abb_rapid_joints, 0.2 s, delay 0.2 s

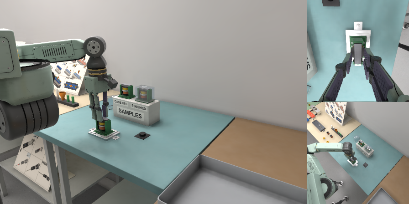R joints -108 98 73 135 72 96 40, 478 201 80, 1 0 -100, -94 -35 0, 26. Torso joints 615. Base. Camera 193 -566 397, 53 78 -32, 83 -56 0
MoveAbsJ [-107.8,98.4,72.5,134.9,71.6,95.8,40.0], vmax, fine, tool0;
g_MoveTo 26.2;
Set_torso [614.7];
Set_base [0.0,0.0,0.0];

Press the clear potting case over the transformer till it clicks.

MoveAbsJ [-107.5,99.5,70.8,134.2,70.1,96.6,39.9], vmax, fine, tool0;
g_MoveTo 66.2;
